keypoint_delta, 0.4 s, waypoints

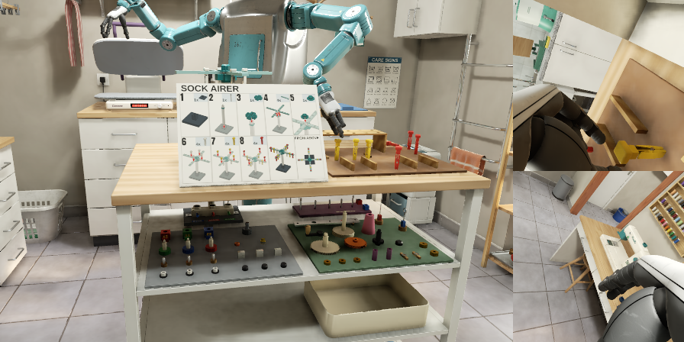R -658 -103 1927, 0 100 0, -59 0 -81, 96, tips 15 -12 123, 21 106 124, 4 106 125. L 280 222 1292, 41 91 8, -18 0 98, 17, tips 15 -24 124, 15 -70 125, 6 -43 74. Base. Camera 1208, 1 27 96, 100 -2 0

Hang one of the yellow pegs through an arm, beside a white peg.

R500500500 L497520499499499503500499494t500500500i500500500m500500500 B500500500
